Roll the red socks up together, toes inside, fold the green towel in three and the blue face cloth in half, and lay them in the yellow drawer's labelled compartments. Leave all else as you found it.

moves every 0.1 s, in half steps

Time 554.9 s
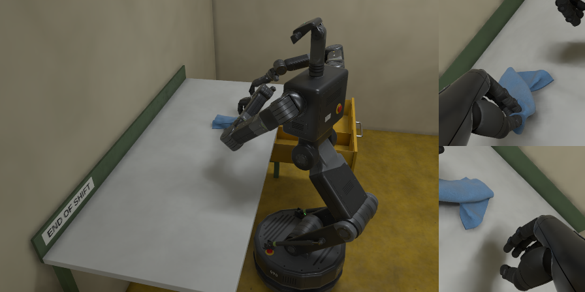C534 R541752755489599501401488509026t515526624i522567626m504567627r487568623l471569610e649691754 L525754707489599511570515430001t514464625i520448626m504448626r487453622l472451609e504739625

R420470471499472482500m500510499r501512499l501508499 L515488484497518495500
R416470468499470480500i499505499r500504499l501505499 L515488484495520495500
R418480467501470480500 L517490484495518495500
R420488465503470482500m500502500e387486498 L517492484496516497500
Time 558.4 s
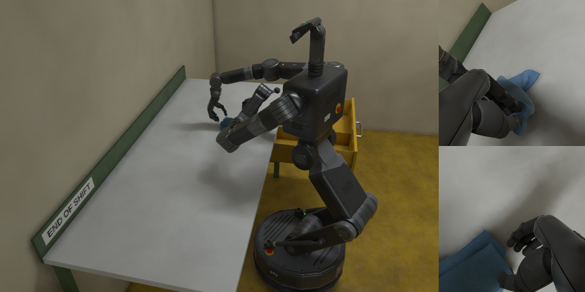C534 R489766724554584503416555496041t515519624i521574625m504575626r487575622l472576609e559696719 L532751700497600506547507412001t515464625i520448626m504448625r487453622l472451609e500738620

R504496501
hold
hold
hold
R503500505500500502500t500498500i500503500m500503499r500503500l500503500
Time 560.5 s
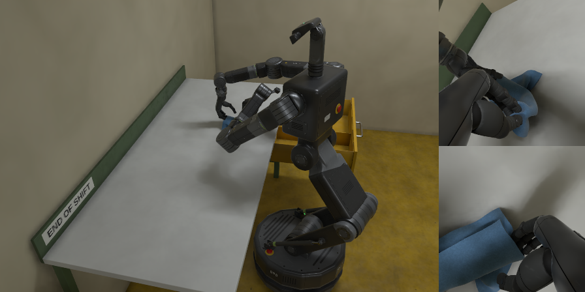C534 R503765726566575503425566496045t514517624i521577625m504577625r487578622l472580609e564696727 L533751700497600506547507412001t515464625i520448626m504448625r487453622l472451609e500738620

R498484477
R499488482
R498492486
hold
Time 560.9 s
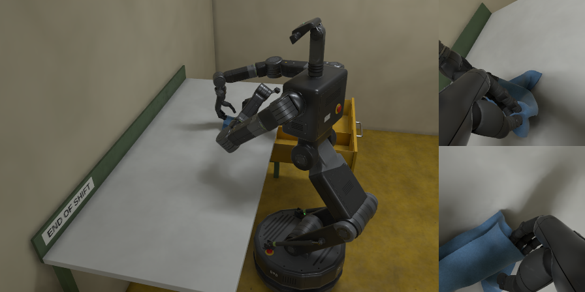C534 R502763723567575503426567496045t514517624i521577625m504577625r487578622l472580609e564695726 L532751700497600506547507412001t515464625i520448626m504448625r487453622l472451609e500738620

hold
hold
R500500498501500494500t501504500i500496500m500495500r500495500l500495500
R500504498500500490500
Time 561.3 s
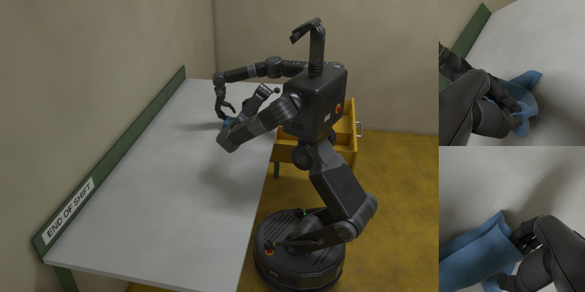C534 R502763723568574503427568497044t515517624i521577625m504576625r487577622l472579609e563695725 L533751700497600506547507412001t515464625i520448626m504448625r487453622l472451609e500738620

R498508498501500484500i500496500m500496500
R499510496501500480500t500505500r500495500l500495500
R506508491501500480500t500501500r500499500l501500500
R514504490501500484500t500505499i500498500m500498499r500495500l500496500
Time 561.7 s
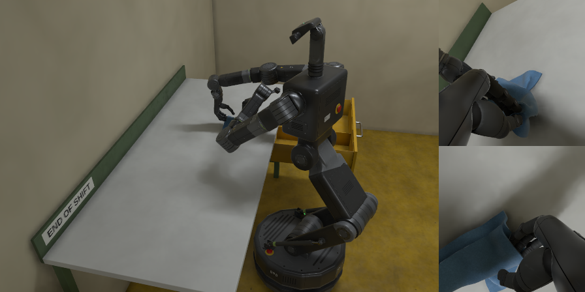C534 R502764722577564503436577497035t515523624i521573625m504572625r487571622l472573609e555699712 L532751700497600506547507412001t515464625i520448626m504448625r487453622l472451609e500738620

R518500491502500486500t500499500i500499500m500500499r500502500l500502500
R518500491502500490500m500501500
R513500494501500494500m500501501
R511498496501500496500
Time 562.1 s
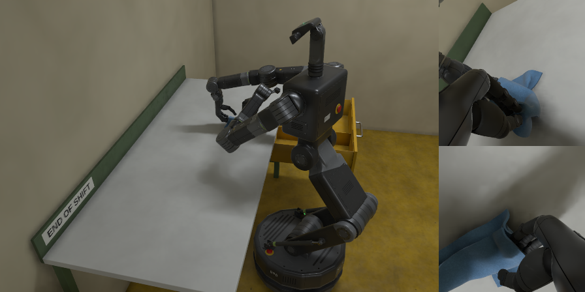C534 R505765720581558503442581498035t515522624i521572625m504573625r487573622l472575609e554700708 L532751700497600506547507412001t515464625i520448626m504448625r487453622l472451609e500738620

hold
hold
R502498500500500500500
hold
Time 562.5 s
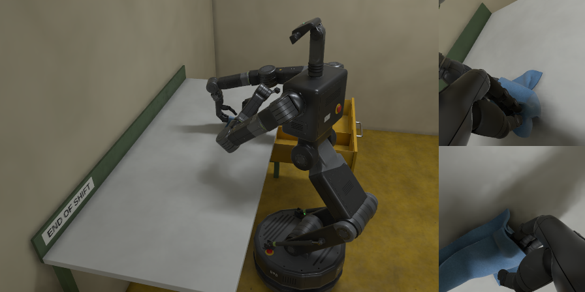C534 R505765720582557503443582498035t515522624i521572625m504572626r487573622l472575609e554700708 L532751700497600506547507412001t515464625i520448626m504448625r487453622l472451609e500738620

hold
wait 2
Rt500505500i500496500m500494499r500495500l500495500
hold
Ri500496500m500495500r500495500l500495500
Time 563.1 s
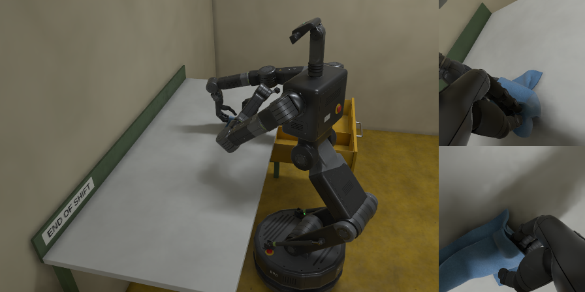C534 R505765720582557503443582498028t515525624i521569625m504568625r487569622l472571609e553700707 L532751700497600506547507412001t515464625i520448626m504448625r487453622l472451609e500738620

Rt500504500i500496500m500496500r500495500l500495500
Rt500504500i500496500m500496500r500495500l500495500
Ri500496500m500495500r500495500l500494500
Rt500504500i500496500m500495500r500494500l500494500
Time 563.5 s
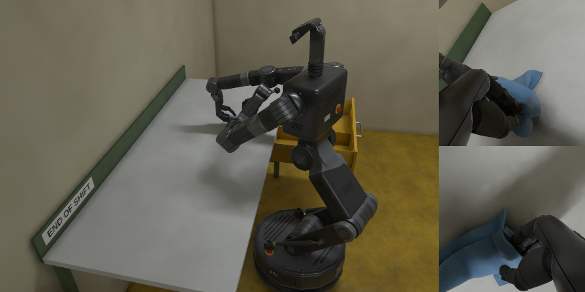C534 R505765720582557503443582498019t515530624i521565625m504563625r487564622l472565609e553700708 L532751700497600506547507412001t515464625i520448626m504448625r487453622l472451609e500738620

Rt500504500i500496500m500495500r500494500l501494500
Rt500504500i500496500m500495500r500494500l501494500
Rt500504500i500496500m500495500r500494500l500494500
Rt500504500i500496500m500495500r500494500l500495500
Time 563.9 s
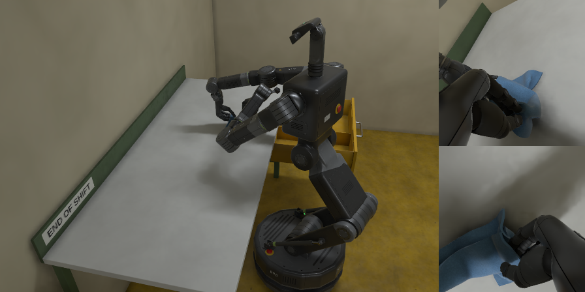C534 R505765720582557503443582498010t515534624i521560625m504557625r487557622l473558609e553700708 L532751700497600506547507412001t515464625i520448626m504448625r487453622l472451609e500738620

Rt500504500i500496500m500495500r500494500l500494500
Rt500504500i500495500m500495500r500494500l500494500
Rt500504500i500495500m500495500r500494500l500494500
Rt500505500i500495500m500495500
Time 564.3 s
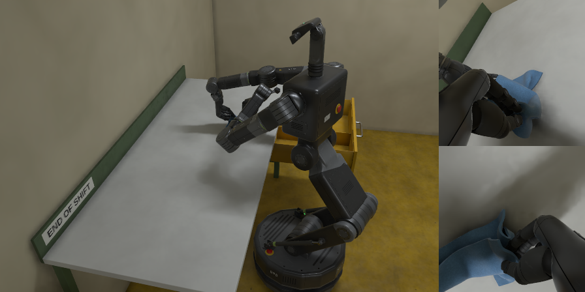C534 R505765720582557503443582498002t515537625i521556626m504552626r487549622l472551610e553700708 L532751700497600506547507412001t515464625i520448626m504448625r487453622l472451609e500738620

Rt500507500i500494500m500494500
Rt500504499i500493499m500495499
Ri500492498
Rt501515495i499492497m501494497
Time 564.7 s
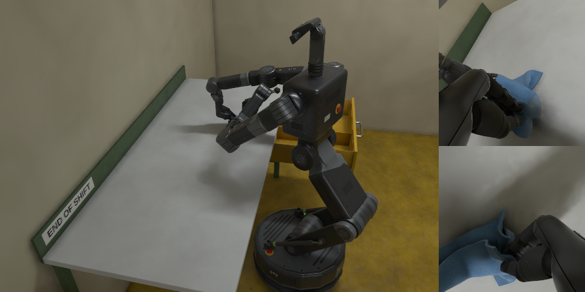C534 R505765720582557503443582498001t515535626i521552626m504550627r487547622l472549610e553700708 L532751700497600506547507412001t515464625i520448626m504448625r487453622l472451609e500738620

Rt502524492i499490496m501493496
Rt503531489i498487494m501491495
hold
hold
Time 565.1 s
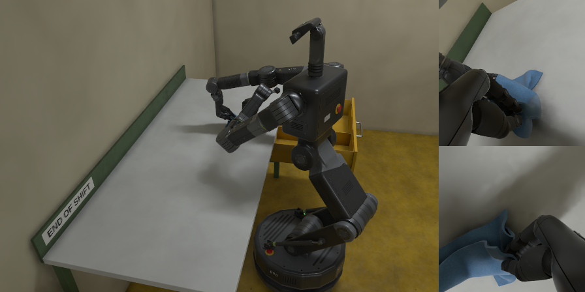C534 R505765720582557503443582498000t514538626i520554626m503550627r487547622l472549610e553700708 L532751700497600506547507412001t515464625i520448626m504448625r487453622l472451609e500738620

hold
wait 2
R502492502499500504500 L502496500
R503486507500500510500 L502494500
R502476514499500520500 L500492502502498500500
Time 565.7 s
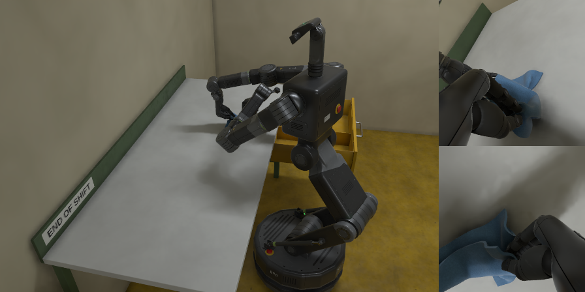C534 R505764720580560504440580498000t514538626i520554626m503550627r487547622l472549610e556699713 L532751700497600506547507412001t515464625i520448626m504448625r487453622l472451609e500738620

R503468519498500528500 L500490502
R502460523499500534500 L498488502502498502500
R503460521498500536500 L498488500502498502500
R501460520498500536500 L498488500
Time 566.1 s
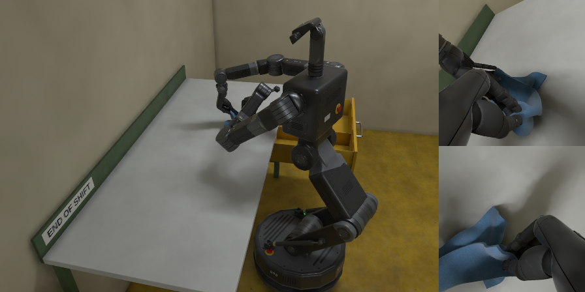C534 R504758725565576503424565497000t514538626i520554626m503550627r487547622l472549610e568693731 L532749701496600508549509413001t515464625i520448626m504448625r487453622l472451609e499737621

R501460522499500534500 L498488500502498502500
R501462520497500534500 L498488502502498502500e491486507
R503466519497502532500 L498488502e487480506
R502474514498500524500 L496490499500498500500e485480504
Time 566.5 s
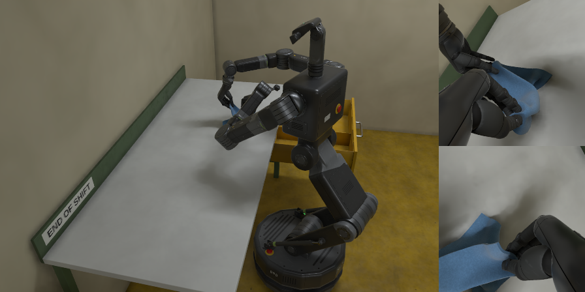C534 R503751729544590502410544496000t514538626i520554626m503551627r487547622l472549610e581690742 L531747701495599509550510414001t515464625i520448626m504448625r487453622l472451609e498735622

R500482510499500516500 L498494498e488484502
R500490502 L500496498e492490501
L500496498502500500500e496496499
hold
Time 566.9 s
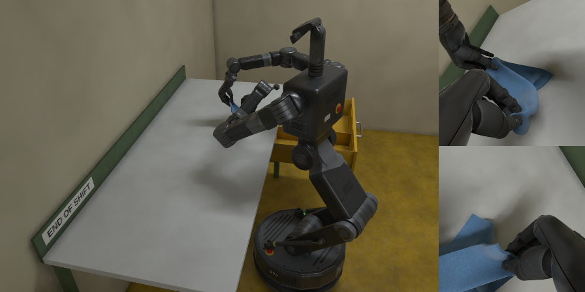C534 R503749731538593501407538496000t514538626i520554626m503551627r487547622l472549610e584689745 L531746701495599509550510414001t515464625i520448626m504448626r487453622l472451609e496733622

hold
hold
hold
L502498498
hold
hold
L502498498
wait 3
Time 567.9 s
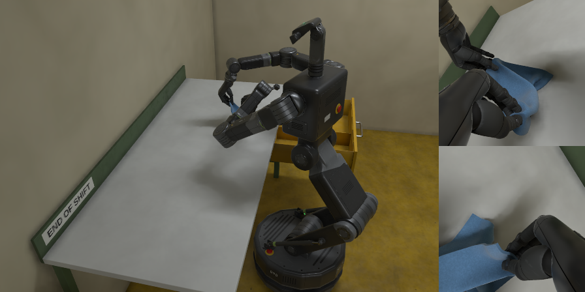C534 R503749731538593501408538496000t514538626i520554626m503551627r487547622l472549610e584689745 L531746701495599509550511414001t515464625i520448626m504448626r487453622l472451609e496733623

R501490506499502504500 L494492499
R501480518496504510500 L485482504502498500500
R501466535491508517500 L472468510502496502500
R503458545488510522500 L464460512504496503500
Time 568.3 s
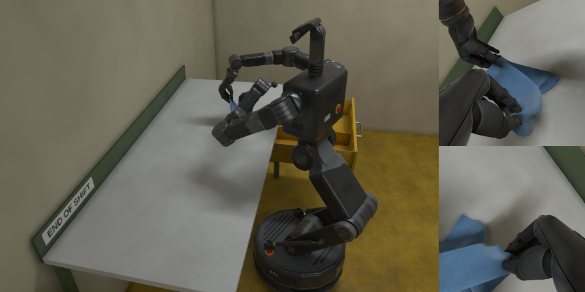C534 R503744736530595496405530498000t514538626i520554626m503551627r487547622l472549610e588689747 L526742703494599510552512415001t515464625i520448626m504448626r487453622l472451609e495731623

R502450551485512528500 L457452515504496503500
R501446555485514530500 L451450516504494503500
R501446557485514530500 L449448516504494503500
R501448557485514528500 L449448518506494503500
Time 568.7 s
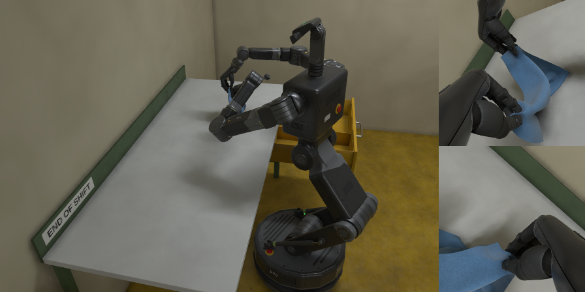C534 R502734747508598484401509505000t514539626i520554626m503551627r487547622l472549610e598690752 L516732707492599512555515418001t514464625i520448626m504448626r487453622l472451609e492725624

R501448557486512526500 L448448524506492503500
R499446559486512524500 L442448533504490503500e487460516
R499450561484512522500 L439450543504490503500e490456523
R498450562484510522500 L434448548503488505500e486442522
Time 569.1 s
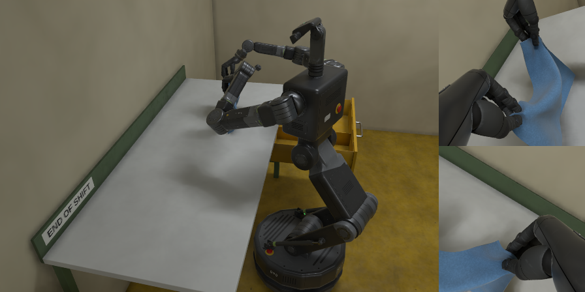C534 R501723760490596473401493514000t514539626i520554626m503551627r487547622l472549610e604691754 L504722715489598514560518422001t514464625i520448626m504448626r487453622l472451609e489717627

R496452562485510520500 L433450550504488503500e486434522
R494452562483510520500 L431448554504488503500e494438527
R493462556483508518500 L427458553504488503500e504458529
R490470551485508516500 L425464551504488503500e507464530
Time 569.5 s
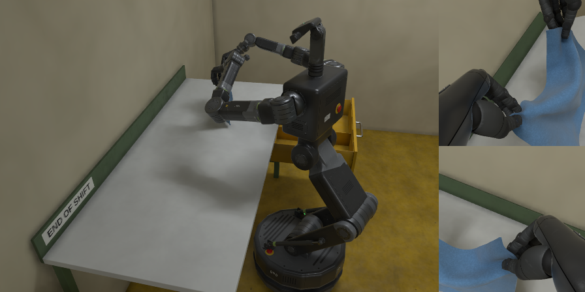C534 R499715772475589463404482521000t514539625i520555627m503551628r487547622l472549610e603691753 L488712726486598514566520428001t514464625i520448626m504448626r487453622l472451609e488705633

R485478544488508512500 L425474549504490503500e508466526
R484484538490506511500 L428480543504492503500
R487488528493504507500t503526489 L442486533504494503500
R493494517495502505500 L462492520504496503500
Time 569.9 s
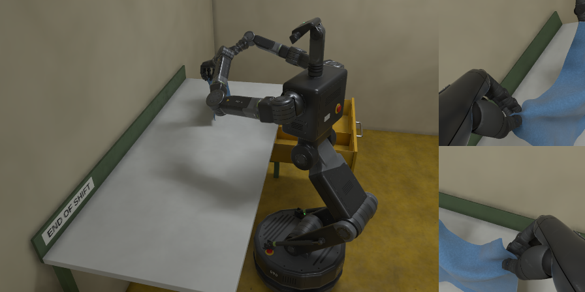C534 R495712780468585457406478526000t514539625i520555627m503551628r487547622l472549610e596690751 L475709735485598515570521432001t514464625i520448626m504448626r487453622l472451609e490699638

L482494509
R500498498
hold
hold
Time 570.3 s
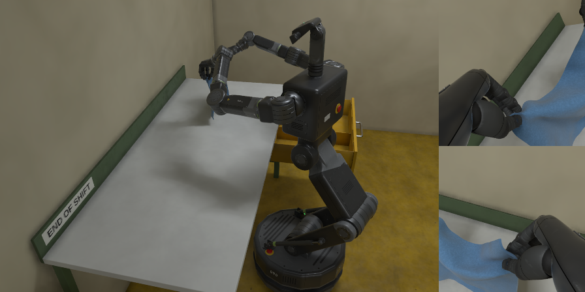C534 R495712781467584457406477526000t514539625i520555627m503551628r487547622l472549610e594690750 L474709736484597516570523432001t514464625i520448626m504448626r487453622l472451609e490698639

hold
hold
hold
R501496494 L501498496
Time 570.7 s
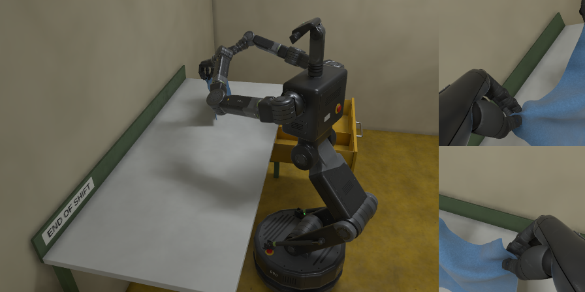C534 R495712781467584457406477526000t514539625i520555627m503551628r487547622l472549610e594690750 L473709736484597516570523432001t514464625i520448626m504448626r487453622l472451609e490698639

hold
hold
hold
L501498496
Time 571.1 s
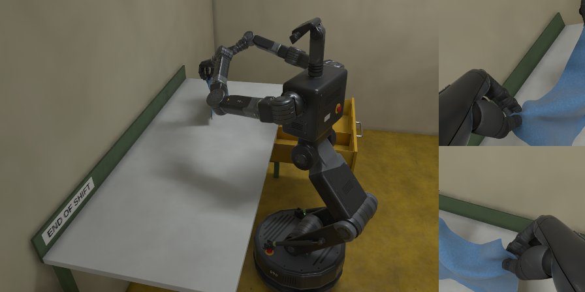C534 R495712781467584457406477526000t514539625i520555627m503551628r487547622l472549610e595690750 L473709736484597516570523432001t514464625i520448626m504448626r487453622l472451609e490698639

hold
hold
hold
hold
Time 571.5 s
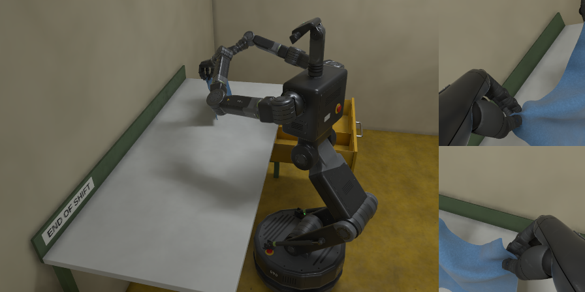C534 R495712781467584457406477526000t514539625i520555627m503551628r487547622l472549610e595690750 L474709736484597516570523432001t514464625i520448626m504448626r487453622l472451609e490699639

hold
hold
hold
hold
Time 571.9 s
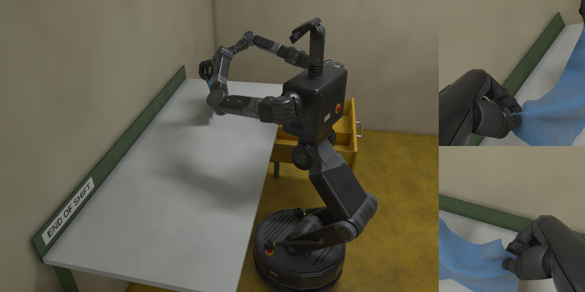C534 R495712781467584457406477526000t514539625i520555627m503551628r487547622l472549610e595690750 L474709736484597516570523432001t514464625i520448626m504448626r487453622l472451609e490699639

hold
hold
hold
hold
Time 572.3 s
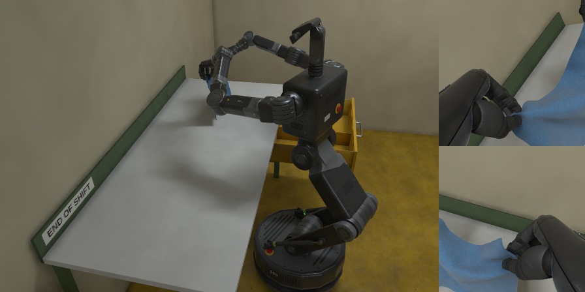C534 R495712781467584457406477526000t514539625i520555627m503551628r487547622l472549610e595690750 L474709736484597516570523432001t514464625i520448626m504448626r487453622l472451609e490699639

hold
hold
hold
hold
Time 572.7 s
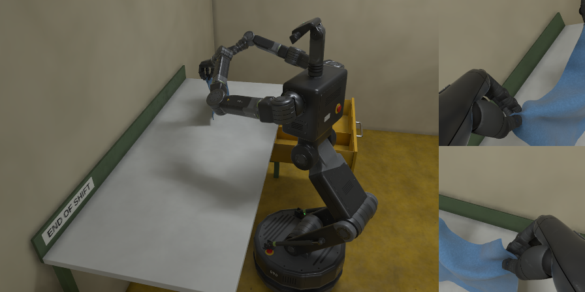C534 R495712781467584457406477526000t514539625i520555627m503551628r487547622l472549610e595690750 L474709736484597516570523432001t514464625i520448626m504448626r487453622l472451609e490699639

hold
hold
hold
hold
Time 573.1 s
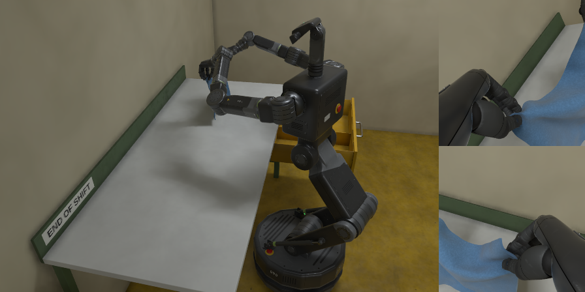C534 R495712781467584457406477526000t514539625i520555627m503551628r487547622l472549610e595690750 L474709736484597516570523432001t514464625i520448626m504448626r487453622l472451609e490699639

hold
hold
hold
hold
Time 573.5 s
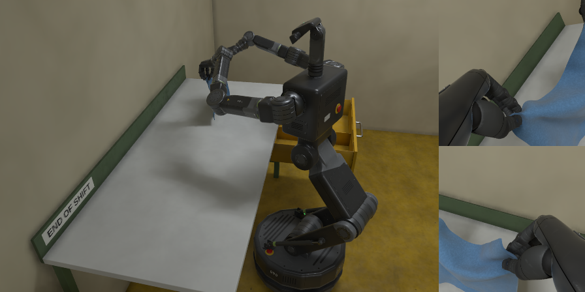C534 R495712781467584457406477526000t514539625i520555627m503551628r487547622l472549610e595690750 L474709736484597516570523432001t514464625i520448626m504448626r487453622l472451609e490699639

hold
hold
hold
hold
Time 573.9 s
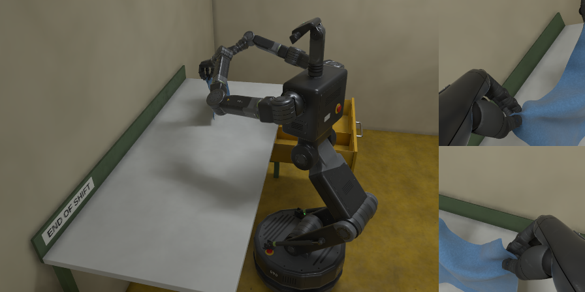C534 R495712781467584457406477526000t514539625i520555627m503551628r487547622l472549610e595690750 L474709736484597516570523432001t514464625i520448626m504448626r487453622l472451609e490699639

hold
hold
hold
R506498499 L501500492
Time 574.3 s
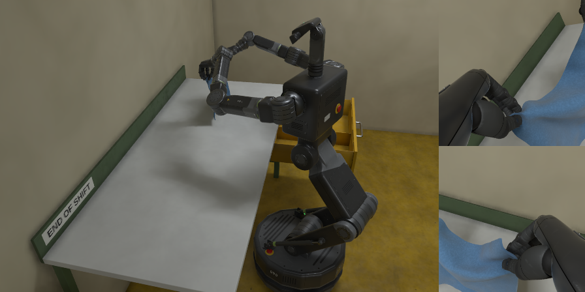C534 R495712781467584457406477526000t514539625i520555627m503551628r487547622l472549610e595690750 L474709736484597516570523432001t514464625i520448626m504448626r487453622l472451609e490699639

R513500506 L504504488
R520506511502502502500 L506512487502498500500
R524514512 L510520485
R530526505 L519532483502500502500
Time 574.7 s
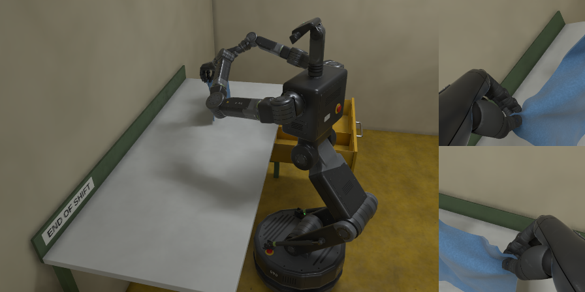C534 R499714783466584458407476527000t514539625i520555627m503551628r487547622l472549610e598692752 L475712734483597516570523433001t514464625i520448626m504448626r487453622l472451609e489701637

R536534491 L527540480
R550544478 L545548473500500500500
R564548466 L562550465
R575554459e604534510 L575558459498500498500e505544483
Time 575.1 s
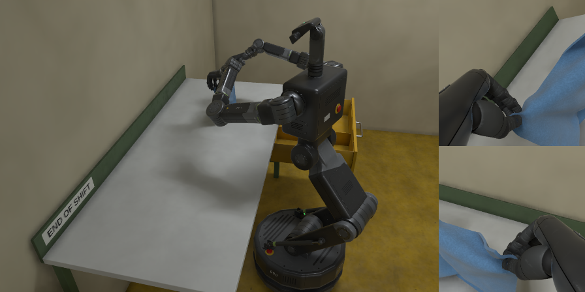C534 R510724779466584458407476527000t514539625i520555627m503551628r487547622l472549610e613700755 L486723728483597517570524433001t514464625i520448626m504448626r487453622l472451609e489710633

R580558458498500498500 L580560458e507542483
R578560458 L577560460496500497500
R576562457498498498500 L577562460
R577560460499498496500 L577562460496500497500
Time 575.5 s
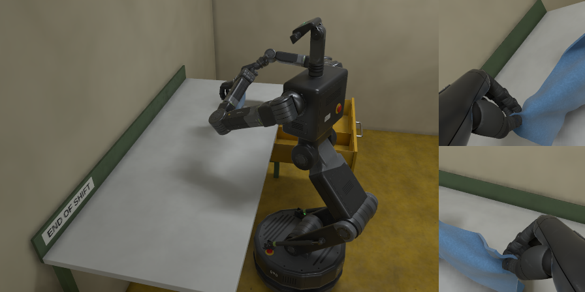C534 R527738771468585458406478527000t514539625i520555627m503551628r487547622l472549610e634705755 L502736720484598515571522433001t514464625i520448626m504448626r487453622l472451609e492719630

R575560461499500496500 L575562459496500497500
R575562461499500496500 L573564461497500495500
R571562463 L570564465e521540493
R562560465499500496500 L564562468496500497500e521534493
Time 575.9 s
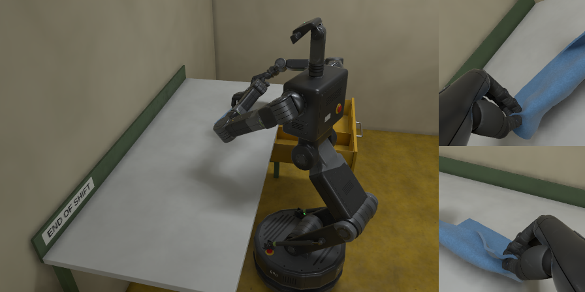C534 R542751763470585457406480528000t514539625i520555627m503551628r487547622l472549610e650707751 L518750713486598513571519432001t514464625i520448626m504448626r487453622l472451609e496729628

R553556470 L553558470496500497500e521532493
R538540480498500498500 L538542478
R525528486498498498500 L525528486498500498500
R511510492 L511512494
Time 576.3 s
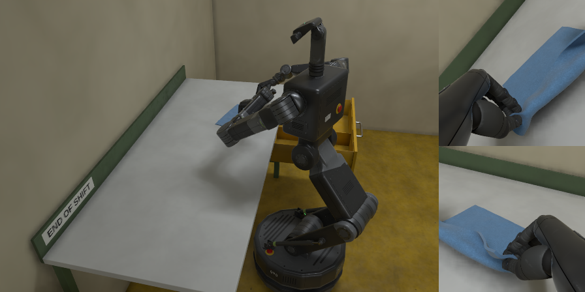C534 R549759760471585456405482527000t514539625i520555627m503551628r487547622l472549610e657707749 L525758709488599512571517432001t514464625i520448626m504448626r487453622l472451609e500734626

L503504496
R500498498
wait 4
R498498500
hold
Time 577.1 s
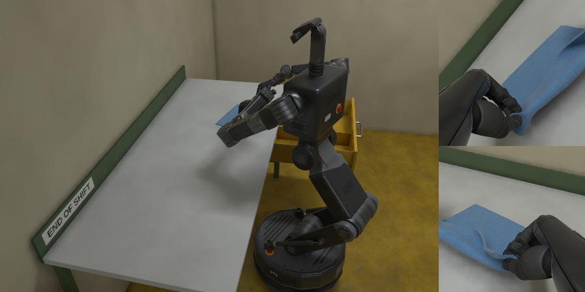C534 R550759760472585456405483527000t514539625i520555627m503551628r487547622l472549610e657707749 L525759709488599511571517432001t514464625i520448626m504448626r487453622l472451609e500735626

hold
hold
R493494503498506498500 L489494506502502500500
R486490510495510493500 L475492516502504500500
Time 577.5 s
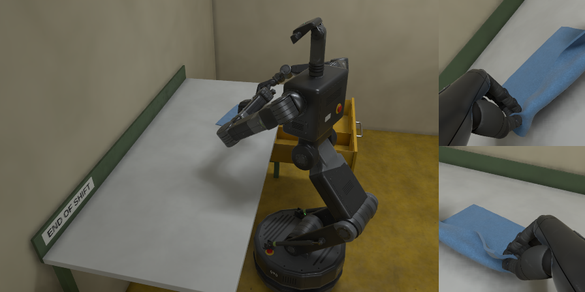C534 R549759761472585456406484530000t514539625i520555627m503551628r487547622l472549610e656707749 L524758710488598512571517431001t514464625i520448626m504448626r487453622l472451609e500735626

R470486522492514487500e465492515 L455490527502508502500
R455488531489516480500 L441494537504510503500
R435498540488514476500 L428504543505508505500
R426514543486508472500 L424520545509504507500e485490492
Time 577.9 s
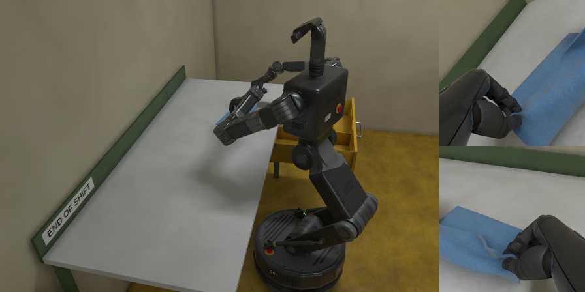C534 R538759768480585451408501539000t514539625i520555626m503551628r487547622l472549610e645707752 L511758718486598515566521428001t514464625i520448626m504448626r487453622l472451609e496731625

R422530544487504470500 L422536542511502510500e489496490
R422540544489502470500 L425546539513500510500e498504489
R432544536492500476500 L438550533513500510500e505512493
R447542526495500483500 L452548525513500510500
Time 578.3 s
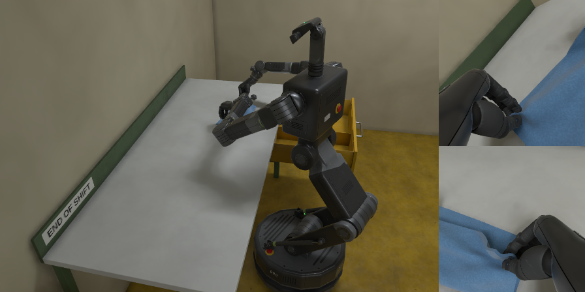C534 R524767776496582443410522539000t514539625i520554626m503551628r487547622l472549610e615710753 L496768727479595522564530430001t514463625i520448626m504448626r487453622l472451609e496731623

R467532517498500488500 L469538515
R482518509 L485522508506500503500
R493506503 L496508501
L500502498
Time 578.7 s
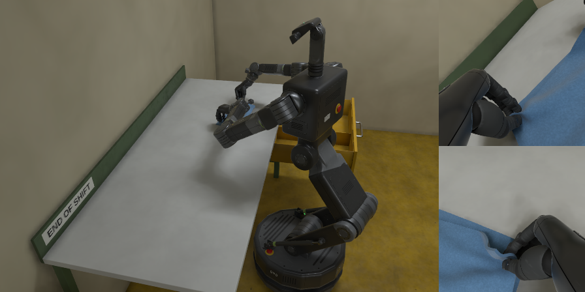C534 R520771778499582443411526539000t514539625i520554626m503551628r487547622l472549610e602711749 L493772729477594525563534431001t514463625i520448626m504448626r487453622l472451609e497733623

hold
hold
hold
R502498498 L496498499502500502500
R504498499 L491496503504500503500
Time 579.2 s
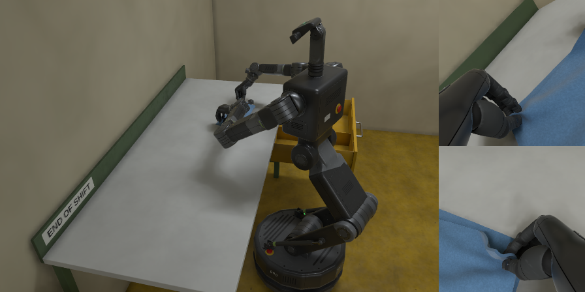C534 R521771778499582443411526539000t514539625i520554626m503551628r487547622l472549610e602711749 L492773729476594526563535431001t514463625i520448626m504448626r487453622l472451609e497734623

R506498499498502500500 L489496504504500503500
R506498499t504525489 L487496504504500503500
R506498501t503516494i501492497m501497497r500506500l499506501 L492496501504500503500t503485494i500507497m500501498r500494500l499494501
Rt502498498i501506499m501510498r500513501l498515501 L494496499t502501499i501493500m500489500r500487501l498486501
